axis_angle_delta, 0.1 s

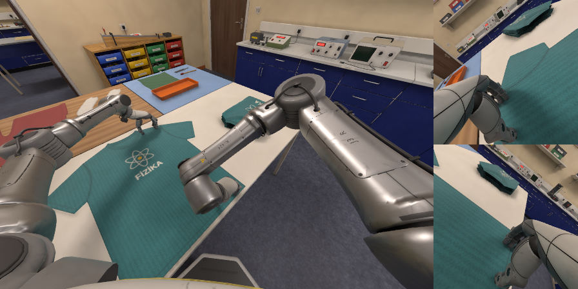R 388 7 820, 0 0 -100, 79 -62 0, 62, tips 12 12 134, 25 90 135, 6 90 135, -11 91 131. L 755 475 818, 0 0 -100, -79 61 0, 62, tips 12 -12 134, 25 -90 136, 6 -90 135, -11 -90 131. Base. Head 6 46. Camera 136 11 1379, 69 7 -72, 10 -100 0

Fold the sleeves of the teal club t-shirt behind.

right position: 0.0 0.0 -0.2; gripper: 6.3; thumb: 0.0 0.0 0.0; index: 0.0 0.0 0.0; middle: 0.0 0.1 0.0; ring: 0.0 -0.1 0.0
left position: -0.1 0.0 -0.3; rotation: 0.77 0.58 0.25 0.1; gripper: 6.3; thumb: 0.0 0.1 0.0; index: 0.0 0.0 -0.1; ring: 0.0 0.0 0.0
base: 0.0 0.0 0.0
